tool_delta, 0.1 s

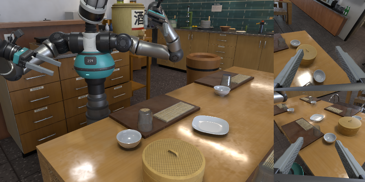R -327 215 810, 91 41 6, 1 13 -99, 80. L 77 78 892, -4 34 -94, -93 -36 -8, 80. Camera 538, 0 36 93, 100 1 0

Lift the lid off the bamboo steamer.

hold
